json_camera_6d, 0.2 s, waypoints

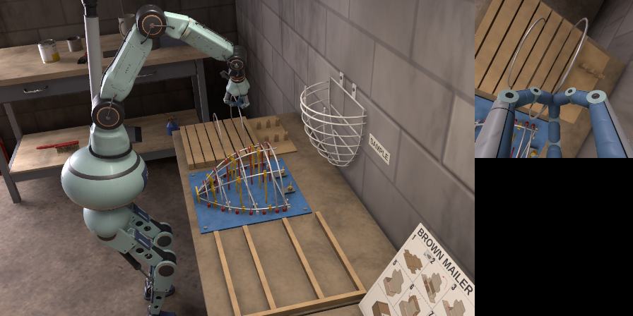R 5 -224 2004, 3 62 78, 97 -19 12, 1, tips 0 -10 132, 6 4 132, -6 4 132. Base. Camera 1871, -7 -85 -53
{"arm": {"position": [0.005, -0.224, 2.004], "rotation": [-0.227, -0.758, 0.612, 0.974, -0.193, 0.122], "gripper": 0.001, "thumb": [0.000, -0.010, 0.132], "index": [0.006, 0.004, 0.132], "middle": [-0.006, 0.004, 0.132]}, "base": [0.000, 0.000, 0.000]}

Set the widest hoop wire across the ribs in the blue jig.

{"arm": {"position": [0.005, -0.248, 1.969], "rotation": [-0.227, -0.760, 0.609, 0.973, -0.195, 0.120], "gripper": 0.000, "thumb": [0.000, -0.007, 0.130], "index": [0.003, 0.002, 0.129], "middle": [-0.002, 0.002, 0.129]}, "base": [0.000, 0.000, 0.000]}
